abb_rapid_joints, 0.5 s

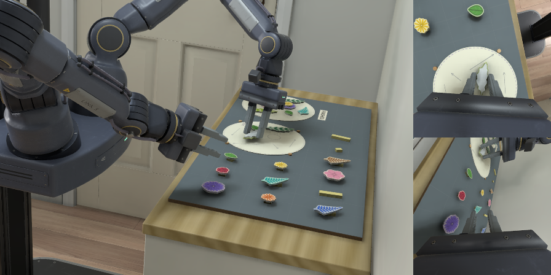R joints -122 -40 -125 135 -29 -18 47, 453 -110 105, 65 63 -42, 30 29 91, 26. L joints 26 44 35 95 -35 58 -85, 481 176 33, -9 -25 -96, -94 33 0, 27. Torso joints 458. Base. Camera 724 -1320 653, -22 89 -39, 96 27 8
T_ROB_R: MoveAbsJ [-122.3,-40.3,-124.8,134.9,-28.8,-17.6,47.0], vmax, fine, tool0;
T_ROB_R: g_MoveTo 25.6;
T_ROB_L: MoveAbsJ [26.3,44.1,35.5,94.6,-34.9,58.3,-84.9], vmax, fine, tool0;
T_ROB_L: g_MoveTo 27.4;
Set_torso [457.6];
Set_base [0.0,0.0,0.0];

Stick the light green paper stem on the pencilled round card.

T_ROB_L: MoveAbsJ [19.7,54.0,39.2,83.4,-30.5,67.1,-90.8], vmax, fine, tool0;
T_ROB_L: g_MoveTo 27.1;
